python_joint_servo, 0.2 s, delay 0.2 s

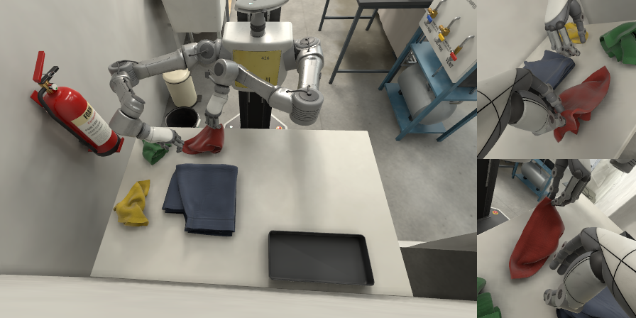R joints 51 81 -32 107 128 -87 -59, 526 -351 106, 0 1 -100, -18 98 1, 34, tips 15 26 134, 25 76 136, 6 76 136, -11 76 131. L joints 100 17 -72 131 61 -99 112, 402 -174 127, 2 -1 -100, -94 35 -2, 0, tips 18 -49 134, 25 -67 134, 7 -63 137, -11 -60 132. Torso joints 549. Base. Camera 1021 13 919, -48 -7 -87, -8 100 -4
right.servo_j([0.893, 1.415, -0.552, 1.869, 2.229, -1.515, -1.028])
right.gripper.move(0.034)
right.move_thumb(0.015, 0.026, 0.134)
right.move_index(0.025, 0.076, 0.136)
right.move_middle(0.006, 0.076, 0.136)
right.move_ring(-0.011, 0.076, 0.131)
left.servo_j([1.737, 0.300, -1.265, 2.294, 1.071, -1.735, 1.957])
left.gripper.move(0.000)
left.move_thumb(0.018, -0.049, 0.134)
left.move_index(0.025, -0.067, 0.134)
left.move_middle(0.007, -0.063, 0.137)
left.move_ring(-0.011, -0.060, 0.132)
torso.move(0.549)
base.move(0.000, 0.000, 0.000)

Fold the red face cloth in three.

right.servo_j([0.736, 1.532, -0.516, 2.010, 2.273, -1.350, -1.039])
right.move_thumb(0.014, 0.026, 0.134)
right.move_index(0.024, 0.076, 0.135)
left.servo_j([1.736, 0.301, -1.267, 2.294, 1.069, -1.734, 1.957])
left.move_thumb(0.024, -0.090, 0.109)
left.move_index(0.022, -0.047, 0.126)
left.move_middle(0.006, -0.046, 0.129)
